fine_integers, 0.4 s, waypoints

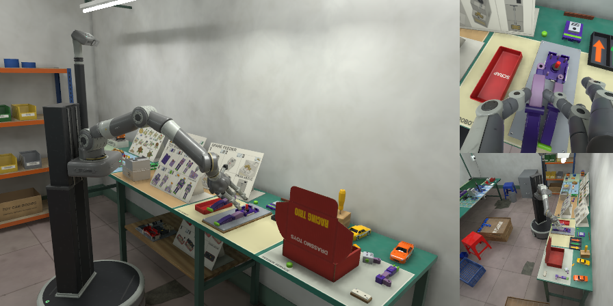R 789 -150 917, 29 53 -80, 86 -51 -3, 20, tips 0 -21 175, 30 94 176, 0 22 178, -30 94 176. Base. Camera 864 -1784 1558, -4 97 -24, 100 4 3
78903,-14988,91663,-23479,-13293,-7643,1965,0,-2140,17529,3034,9432,17585,0,2155,17764,-3034,9413,17594,0,0,0

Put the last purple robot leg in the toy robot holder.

80188,-15401,89600,-25019,-11349,-8282,517,0,-29,16703,3034,9435,17580,0,-1538,15867,-3034,9418,17589,0,0,-5
